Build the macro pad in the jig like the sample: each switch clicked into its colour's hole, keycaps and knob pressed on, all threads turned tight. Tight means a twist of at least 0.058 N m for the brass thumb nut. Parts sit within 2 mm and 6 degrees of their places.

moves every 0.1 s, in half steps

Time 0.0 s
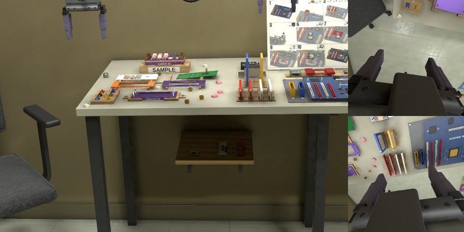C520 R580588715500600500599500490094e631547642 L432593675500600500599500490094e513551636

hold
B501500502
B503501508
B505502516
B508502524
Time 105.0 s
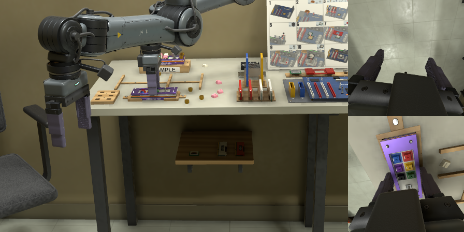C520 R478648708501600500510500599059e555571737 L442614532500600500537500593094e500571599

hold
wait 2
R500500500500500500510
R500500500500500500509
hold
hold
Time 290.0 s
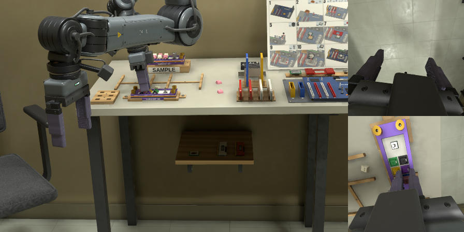C520 R471646706514599498488500401016e499542760 L442614532500600500537500593094e500571599

hold
R500500500
hold
R502500500
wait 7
R502500500500500500510
R502500500500500500505
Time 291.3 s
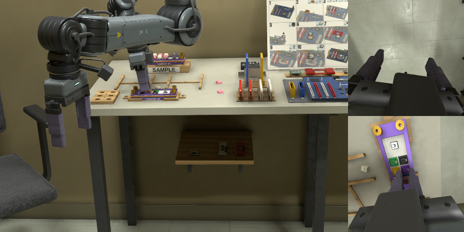C520 R471645706513599498488500401016e499542760 L442614532500600500537500593094e500571599

hold
R502502500
hold
hold
hold
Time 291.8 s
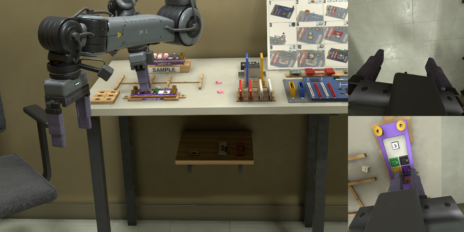C520 R471645706513599499488500401021e499542760 L442614532500600500537500593094e500571599

hold
hold
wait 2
R499492496
R499484494
R498488490500498500500
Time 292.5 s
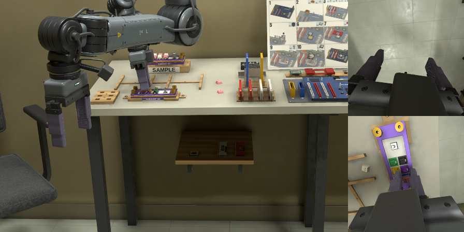C520 R471644705513599498488500401021e499542760 L442614532500600500537500593094e500571599

R499496484
R499500482
R499504484
R501510492
R502512498
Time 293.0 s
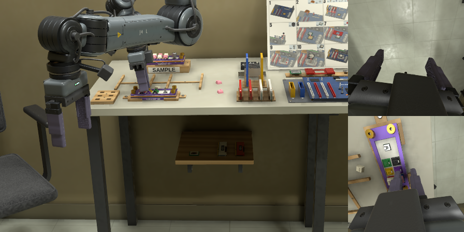C520 R471644701514599499489500401021e498543757 L442614532500600500537500593094e500571599

R502512502
R506516501
R509516502
R511520504
R513524504
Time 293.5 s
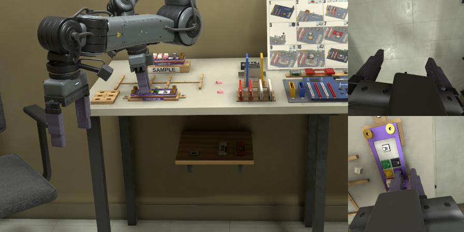C520 R471646701513599499489500401021e498543757 L441614532500600500537500593094e500571599

R515528505
R517528505
R515526505
R509514502
R502500502
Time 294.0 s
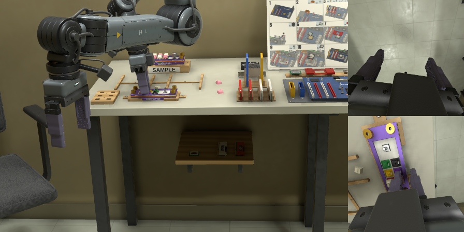C520 R471646701512599500489501401021e498543757 L441614532500600500537500593094e500571599

R500490500
R500484500
R500490500
hold
hold
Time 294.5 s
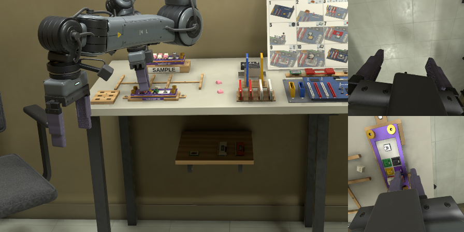C520 R471643701513599499489500401021e498542757 L442614532500600500537500593094e500571599

hold
hold
R515490503500508500504
R536480506500520500500
R561484509500532500500
R581494511500542500500
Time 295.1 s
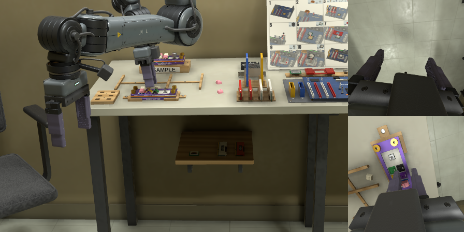C520 R478640702513599497475500403025e503543763 L442614532500600500537500593094e500571599

R594498511500550500500
R598500513500556498500
R596502513498560498500
R596502513500562500500
R596500515500560500500
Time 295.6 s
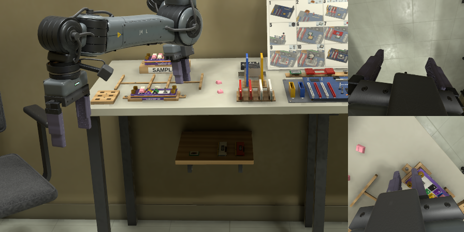C520 R502640705510599491432500426025e527547777 L442614532500600500537500593094e500571599

R592500514500556500500
R584500513500550500500e582484538
R575502511500542500500e571480532
R563502509500532500500
R554504508498524500500
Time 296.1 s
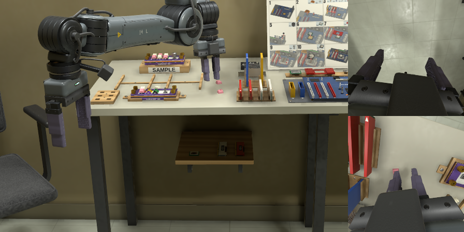C520 R526640708505599487406500466025e549543786 L442614532500600500537500593094e500571599

R540508507498518500500
R527512505500510500500
R514508501500504500500
hold
hold
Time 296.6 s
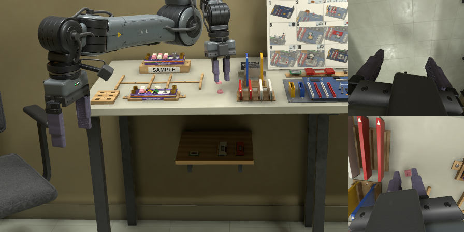C520 R534642709503599486403500478025e555541788 L442614532500600500537500593094e500571599

hold
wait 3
R498500498
hold
hold
hold
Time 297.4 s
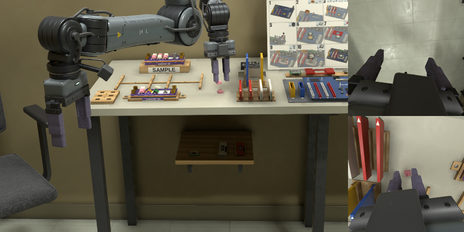C520 R534642709503599486403500478025e555541788 L442614532500600500537500593094e500571599

R500514502
R498526500
R500528500
R500526500
R500522500
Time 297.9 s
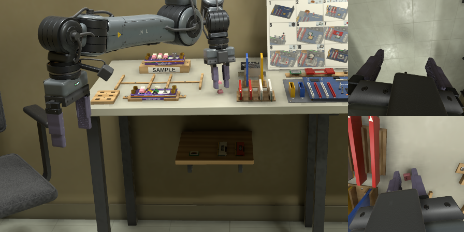C520 R534649709503599486403500478025e554543786 L442614532500600500537500593094e500571599

R500520500
R500518500
R500514502
R500506500
R500502500
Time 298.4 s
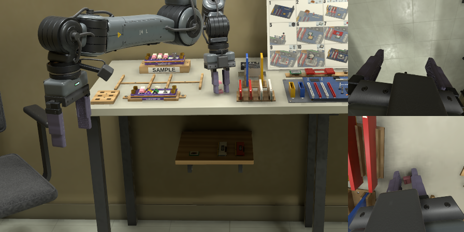C520 R534652709503599486403500478025e554545785 L442614532500600500537500593094e500571599

hold
hold
R500500500500502502487
hold
R500500500500500500500
hold
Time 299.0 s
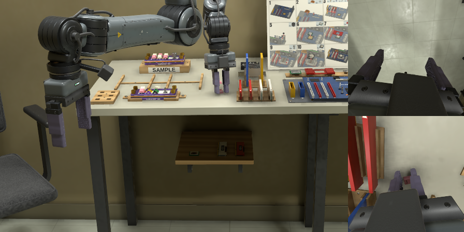C520 R534652709503599486402500478017e554545785 L442614532500600500537500593094e500571599

hold
hold
R500500500500500500495
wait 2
R500496500
R500492500
R500486500
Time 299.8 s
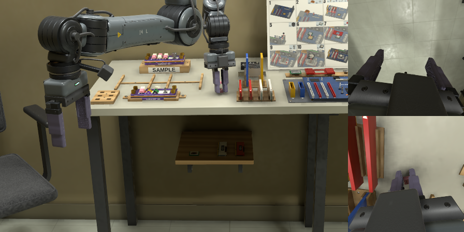C520 R534651709503599486402500478016e554544785 L442614532500600500537500593094e500571599

R500480500
R500464500500494500500
R494450501500486500500
R465456500500470500500
R431472500502456498500e427510489
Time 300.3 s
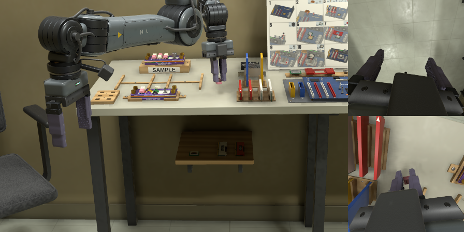C520 R532642709504599486405499470016e552542787 L442614532500600500537500593094e500571599

R410486498502448498500e404516477
R402496500500442500500
R407500501500436500500
R407500501502436500500
R406500499502440500500
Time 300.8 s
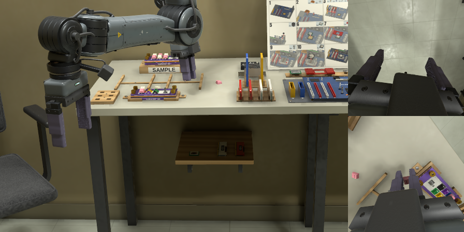C520 R505640710511599492439500421016e526544780 L442614532500600500537500593094e501571599

R411500500500442500500
R421500500500450500500
R429500501500458500500
R439502501500468500500
R447502500500476500500
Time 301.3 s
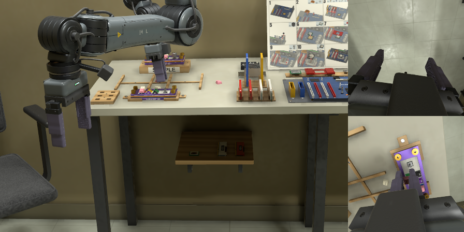C520 R483640710514599497480500402016e508541771 L442614532500600500537500593094e501571599

R461508499500482500500
R474512501500488500500
R488508500
hold
hold
hold
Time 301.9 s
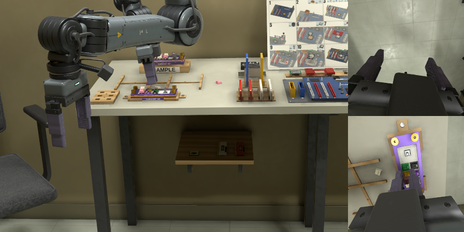C520 R477641710514599498489500401016e504541767 L442614532500600500537500593094e500571599

hold
R500510500
R500518502
R502518502
R502514500
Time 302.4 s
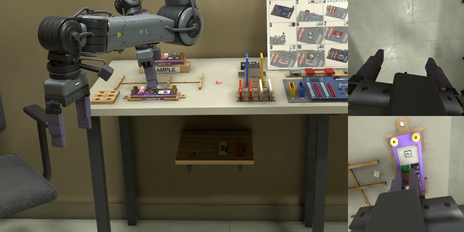C520 R477644711514599498489500401016e504542766 L442614532500600500537500593094e500571599

R500510500
hold
R500502502
hold
R498500500
R500500498
R500500500
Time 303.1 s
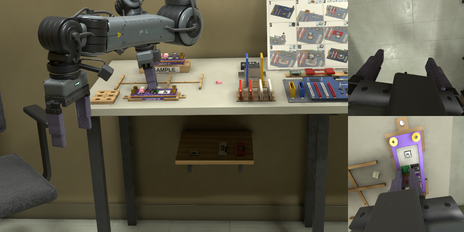C520 R477646711514599498489500401016e504542766 L442614532500600500537500593094e500571599

R502500502
hold
R502500500
R498500500
R496500501
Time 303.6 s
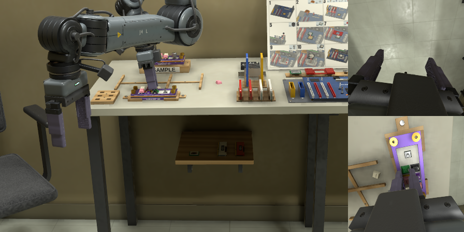C520 R477646711514599498489500401016e504542766 L442614532500600500537500593094e500571599

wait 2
R498500500
R500502500
R502510502500500502500
R506516501
R509518502
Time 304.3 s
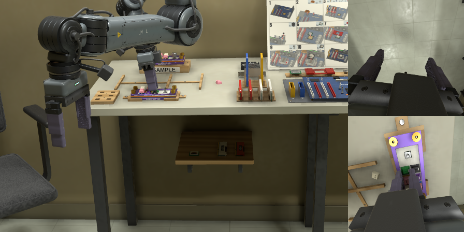C520 R477647711513599498489500401016e505543766 L442614532500600500537500593094e500571599

R511520502
R515524503
R517528503
R517528503
R515524503
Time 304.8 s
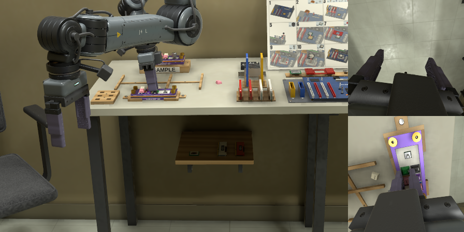C520 R477647711512599497489499401016e506543766 L441614532500600500537500593094e500571599

R509508502
R502494502
R500492500
hold
R500498500
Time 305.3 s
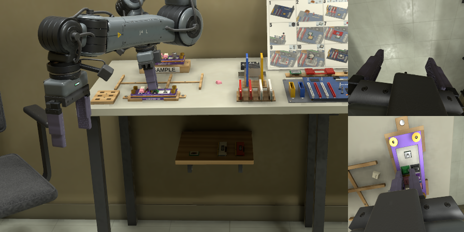C520 R477646711514599498489500401016e504543766 L442614532500600500537500593094e500571599

hold
R500498500500500500510
R500498500500500500505
hold
hold
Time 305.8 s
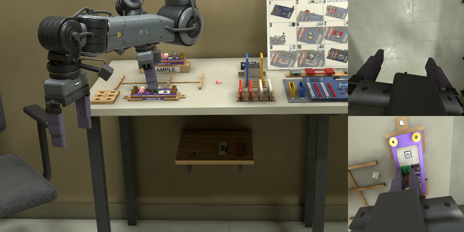C520 R477646711514599498489500401016e504543766 L442614532500600500537500593094e500571599

hold
hold
hold
hold
R498482502501506506503
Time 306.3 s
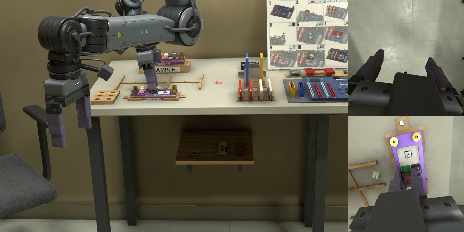C520 R477646711514599498489500401021e504543766 L442614532500600500537500593094e500571599

R498466509503514514500
R499472529505526526500
R500484547508536535500
R502492555511538539500
R500498555513538538500
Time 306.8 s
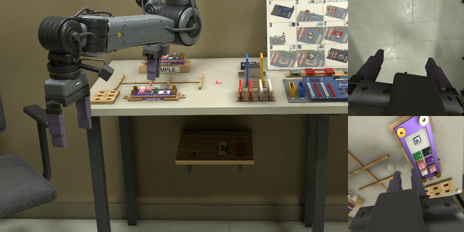C520 R477640721485599507460500408024e517540779 L442614532500600500537500593094e500571599

R500500553514534534500
R503502548516530530500e527490524
R503506538512522520500e508490513
R501510528508514513500e501494508
R501508514
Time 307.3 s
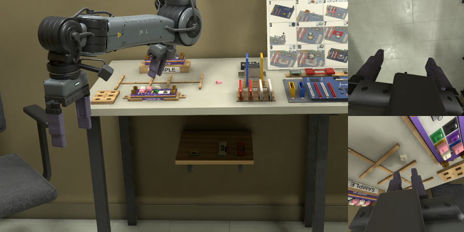C520 R478641732468592523441500419024e524538784 L442614532500600500537500593094e500571599

hold
R500500500500500500500
hold
R500502500
R500512500
R500524500
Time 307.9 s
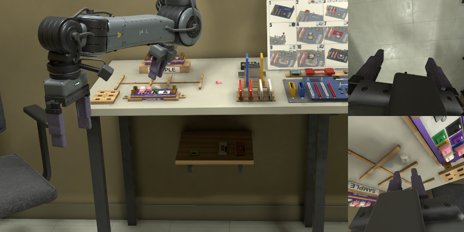C520 R478643732468592523441500419024e523538784 L442614532500600500537500593094e500571599

R500528500
R498524498
R500522500
R500520500
R500518498
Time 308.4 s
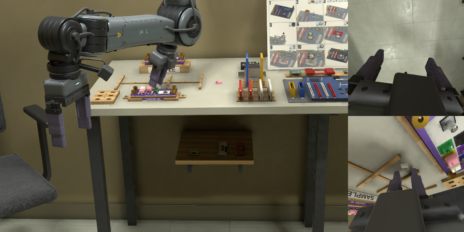C520 R478650732468592523441500419024e521540781 L442614532500600500537500593094e500571599

R500514500
R500508500
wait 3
R500500500500500500487
hold
hold
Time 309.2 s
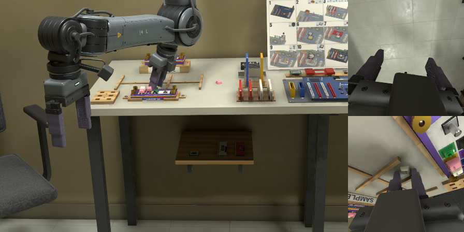C520 R478651732468592523441500419024e520541780 L442614532500600500537500593094e500571599

hold
hold
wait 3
R501496496
R501492492
R499494486
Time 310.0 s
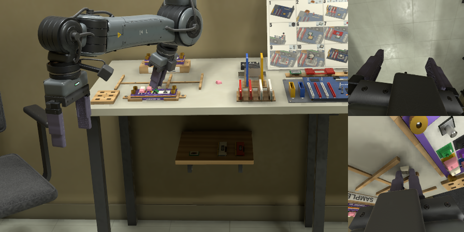C520 R478650731468592523441500419016e520541780 L442614532500600500537500593094e500571599

R497498482
R496500480
R499502484
R500504490
R499506492
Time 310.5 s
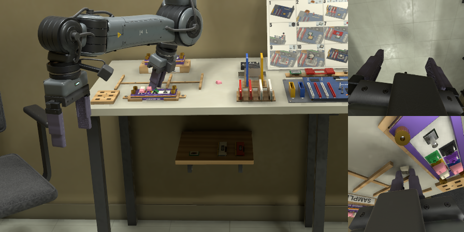C520 R477651727468592523441500419016e520543778 L442614532500600500537500593094e500571599

hold
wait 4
R500500500500500500510
R500500500500500500508
hold
hold
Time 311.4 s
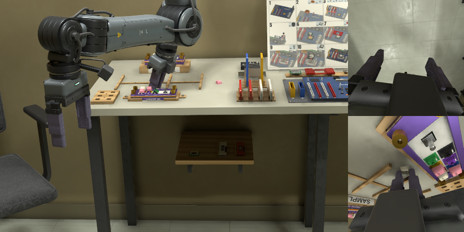C520 R477651726468592523441500419016e519544777 L442614532500600500537500593094e500571599

hold
hold
hold
hold
hold
hold
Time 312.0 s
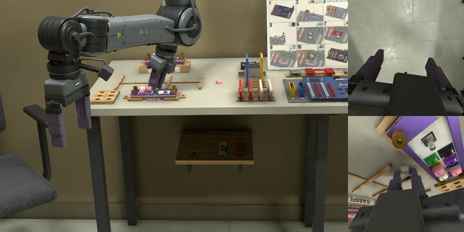C520 R477651726468592523441500419024e519544777 L442614532500600500537500593094e500571599

R500484500
R500468498498500498500
R503464495489500484500
R506468497478500469500
R499476504480500471500
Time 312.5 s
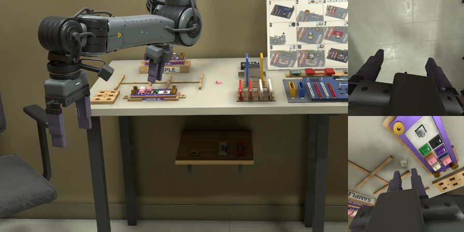C520 R478643725482598513441499419024e525544780 L442614532500600500537500593094e500571599

R492486510486502480500
R492494503492502489500
hold
hold
R500500500
R500502500
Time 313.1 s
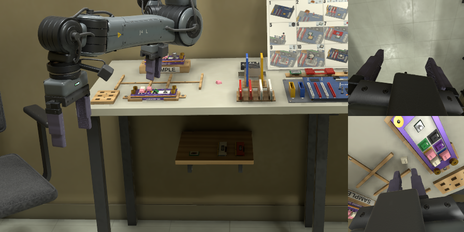C520 R476642726489599508440500420024e524544780 L442614532500600500537500593094e500571599

R500512500
R500524502500502500500
R500528502
R500526500500502500500
R500522500
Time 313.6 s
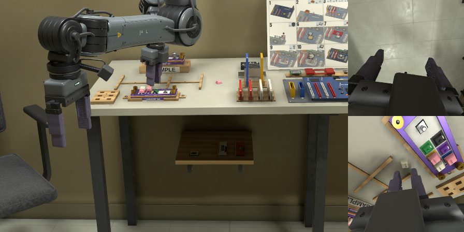C520 R476648727489599508439500421024e524545778 L442614532500600500537500593094e500571599

R500520500
R500518500
R502514498
R500508500
hold
